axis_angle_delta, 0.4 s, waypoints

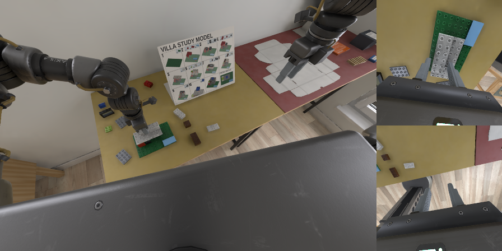R 383 -407 314, 0 1 -100, 24 -97 -1, 42. L 418 128 87, 0 -1 -100, -97 -24 0, 42. Camera 113 -14 625, 45 -10 -89, -21 -98 0

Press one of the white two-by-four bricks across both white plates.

right position: 0.0 0.0 0.0
left position: -0.1 0.0 0.7; rotation: 0.97 0.02 -0.24 0.2; gripper: 1.2
